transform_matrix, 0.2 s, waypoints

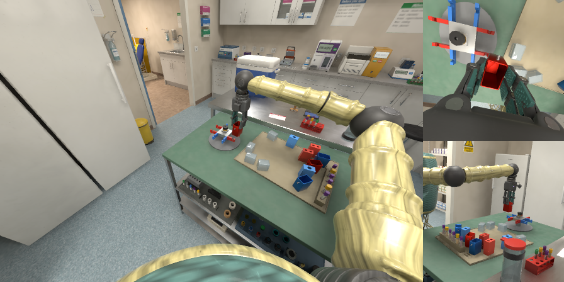R 767 -303 206, -1 -1 -100, -78 -63 2, 39. Base. Head -12 40. Camera 134 -18 639, 75 -15 -64, -20 -98 0
matrix: 0.630 -0.777 -0.014 0.767 -0.777 -0.630 -0.007 -0.303 -0.004 0.015 -1.000 0.206; gripper: 0.039
base: 0.000 0.000 0.000
head: -0.201 0.694

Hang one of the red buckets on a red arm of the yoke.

matrix: 0.650 -0.760 -0.006 0.816 -0.760 -0.650 -0.008 -0.274 0.002 0.010 -1.000 0.204; gripper: 0.031
head: -0.199 0.694
